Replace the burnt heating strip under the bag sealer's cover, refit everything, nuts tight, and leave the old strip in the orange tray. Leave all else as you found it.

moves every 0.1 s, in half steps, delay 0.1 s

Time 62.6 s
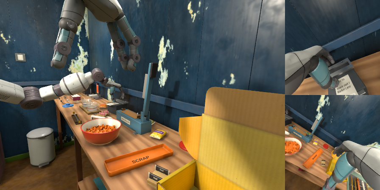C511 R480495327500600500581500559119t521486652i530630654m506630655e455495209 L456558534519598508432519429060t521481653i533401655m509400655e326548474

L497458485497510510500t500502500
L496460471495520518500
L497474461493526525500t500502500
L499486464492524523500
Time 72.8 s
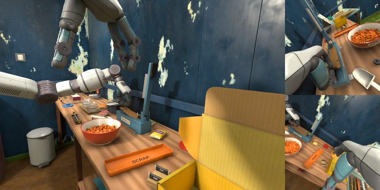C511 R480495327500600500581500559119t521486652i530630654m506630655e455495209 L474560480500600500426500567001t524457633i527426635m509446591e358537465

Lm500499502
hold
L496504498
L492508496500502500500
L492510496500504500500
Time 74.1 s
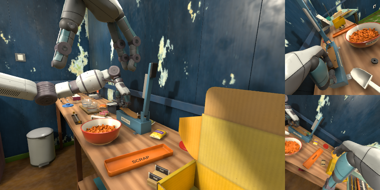C511 R480495327500600500581500559119t521486652i530630654m506630655e455495209 L472562479500600500427500569000t524455633i527429636m509445593e356539465

Lt499496500i500505500
Lt500497500i500504500
Lt500500501i500500499
Lt501497498i501505497m500500499
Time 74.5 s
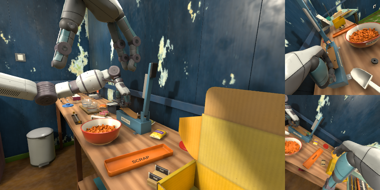C511 R480495327500600500581500559119t521486652i530630654m506630655e455495209 L472562479500600500427500569000t524452634i527432636m509445593e356539465

Lt501492495i502510494m500501496
Lt502488492i503513492
L498500501t502489494m500500496
Lt502488494i503513493m500500496
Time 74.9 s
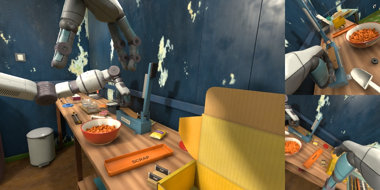C511 R480495327500600500581500559119t521486652i530630654m506630655e455495209 L472562479500600500427500569000t524451632i528433635m509446589e356539465

Lm500500496
Lm500500496
Lm500500496
hold
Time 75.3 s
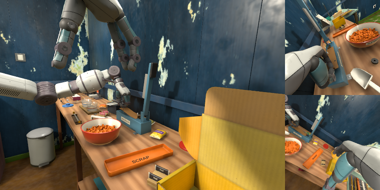C511 R480495327500600500581500559119t521486652i530630654m506630655e455495209 L472562479500600500427500569000t524451633i528433635m509446583e356539465

Lt502488493m500500496
L501496504500502500500
L505490507500506500500
L509484509500508500500m500498499
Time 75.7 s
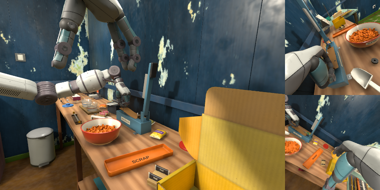C511 R480495327500600500581500559119t521486652i530630654m506630655e455495209 L473561479500600500429500570000t524451633i528433636m509446579e358538465

L509482509500510500500
L506484508
hold
hold
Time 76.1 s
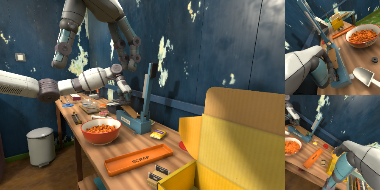C511 R480495327500600500581500559119t521486652i530630654m506630655e455495209 L475558480500600500432500573000t524451633i528433636m509444579e361535465

hold
L500488500
L503476498
L504468495
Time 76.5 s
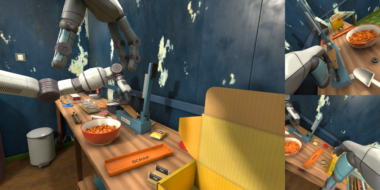C511 R480495327500600500581500559119t521486652i530630654m506630655e455495209 L475556480500600500432500573000t524451633i528433636m509444579e362534465

L504466495
L504468492
L506468491
L508468490
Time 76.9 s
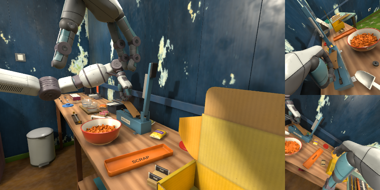C511 R480495327500600500581500559119t521486652i530630654m506630655e455495209 L476549479500600500432500573000t524451633i528434636m509444579e363531465

L509464489
L513458484
L517452478500502500500
L518450477
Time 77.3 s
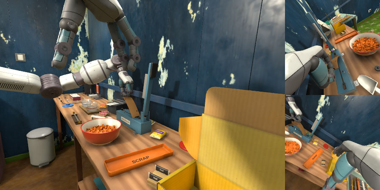C511 R480495327500600500581500559119t521486652i530630654m506630655e455495209 L478541475500600500432500573000t524451633i528434636m509444579e367526464

L517450478
L512450482
L503452483e505476504
L480466472
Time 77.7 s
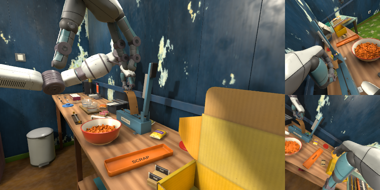C511 R480495327500600500581500559119t521486652i530630654m506630655e455495209 L481530471500600500432500574000t524451633i528434636m509444579e370521463

L458480458
L448494444
L450502435
L473508426
